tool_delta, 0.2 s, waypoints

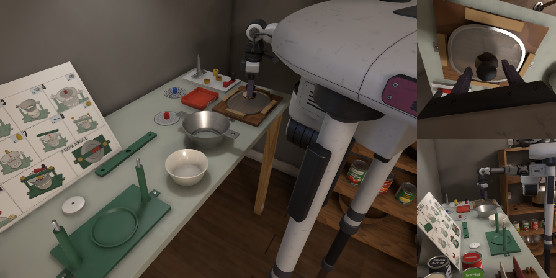R 167 486 961, 0 100 0, -17 0 -99, 66. Base. Camera 1360, 0 61 79, 100 -1 0

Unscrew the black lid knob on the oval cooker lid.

R500500500500500500462 B500500500
